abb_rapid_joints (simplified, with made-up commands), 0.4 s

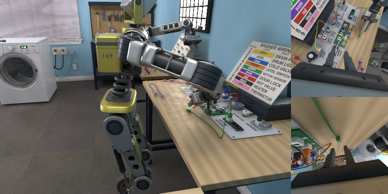R joints 78 34 -110 97 129 -40 101, 355 6 63, -28 69 -67, -92 -38 0, 28. L joints 65 85 -53 108 115 -76 -42, 413 321 273, 25 -52 -82, -90 -43 0, 28. Torso joints 455. Base. Camera 133 -990 515, -3 92 -39, 100 3 0
T_ROB_R: MoveAbsJ [78.0,33.6,-110.2,97.0,129.0,-40.0,101.2], v10, fine, tool0;
T_ROB_R: g_MoveTo 28.0;
T_ROB_L: MoveAbsJ [64.9,84.9,-52.8,107.9,114.9,-75.7,-42.2], v10, fine, tool0;
T_ROB_L: g_MoveTo 28.0;
Set_torso [455.2];
Set_base [0.0,0.0,0.0];

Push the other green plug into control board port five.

T_ROB_R: MoveAbsJ [72.0,27.4,-109.4,89.7,128.1,-40.9,96.3], v150, fine, tool0;
T_ROB_L: MoveAbsJ [64.7,85.1,-52.8,107.8,115.5,-75.4,-42.5], v10, fine, tool0;
Set_base [0.0,-0.1,0.0];
